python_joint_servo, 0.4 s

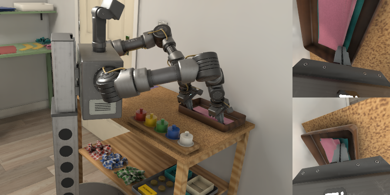R joints 111 21 -126 92 -42 0 -134, 657 -152 33, 38 19 -90, -81 -41 -43, 2. L joints 112 -8 -121 93 -70 0 125, 564 33 33, 38 19 -91, -81 -41 -42, 2. Torso joints 594. Base. Camera -116 -1384 687, 26 89 -36, 96 -26 6
right.servo_j([1.929, 0.369, -2.207, 1.605, -0.737, 0.007, -2.347])
right.gripper.move(0.002)
left.servo_j([1.959, -0.141, -2.105, 1.620, -1.226, 0.001, 2.185])
left.gripper.move(0.002)
torso.move(0.594)
base.move(0.000, 0.000, 0.000)

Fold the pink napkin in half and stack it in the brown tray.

right.servo_j([1.929, 0.369, -2.207, 1.604, -0.736, 0.008, -2.348])
right.gripper.move(0.018)
left.gripper.move(0.018)
